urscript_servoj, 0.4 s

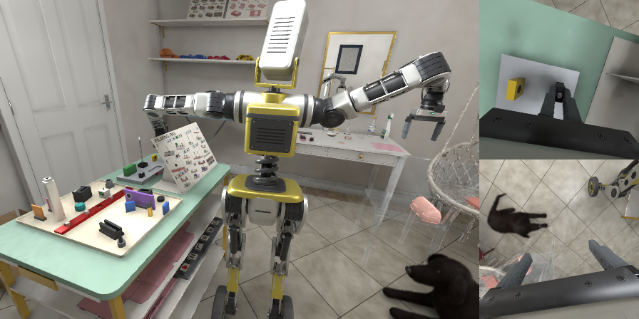R joints 29 129 -54 84 -54 78 143, 192 -649 339, 0 0 -100, 0 100 0, 110. L joints 65 83 -100 65 -69 48 -34, 364 618 57, 20 -3 -98, -14 -99 0, 15. Torso joints 444. Base. Camera -814 18 560, 92 11 -37, 13 -99 4
servoj([0.5019, 2.2506, -0.9483, 1.4584, -0.9377, 1.3593, 2.4880]) # right
rq_move(0) # right
servoj([1.1353, 1.4459, -1.7376, 1.1297, -1.2057, 0.8345, -0.6003]) # left
rq_move(221) # left
set_torso([0.444])
set_base([0.000, 0.000, 0.0000])

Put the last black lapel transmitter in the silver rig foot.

servoj([1.1110, 1.4250, -1.7433, 1.1071, -1.1829, 0.8099, -0.6152]) # left
rq_move(255) # left
set_base([0.000, 0.000, 0.0004])
